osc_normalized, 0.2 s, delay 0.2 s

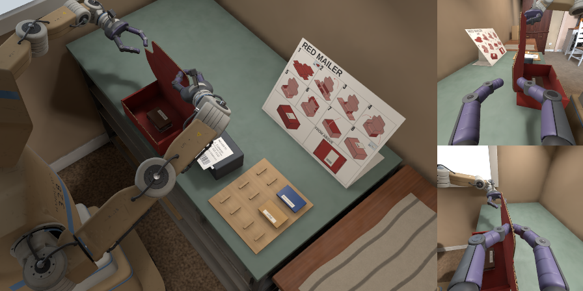R 578 102 1039, 12 95 -28, 99 -12 1, 0, tips 0 -5 144, 0 7 146. L 557 378 938, 33 -93 -17, -94 -34 0, 23, tips 0 21 146, 0 -19 146. Base. Camera 204 -676 1985, 29 45 -84, 84 -55 0

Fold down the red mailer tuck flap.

[0.004, -0.009, 0.002, 0.000, 0.000, 0.000, 1.00, 0.000, 0.000, 0.000, 0.000, 0.000, 0.000, 0.000, 0.000, 0.000, 0.000, 0.000, 0.000, 0.62, 0.000, 0.000, 0.000, 0.000, 0.000, 0.000, 0.000, 0.000, 0.000]
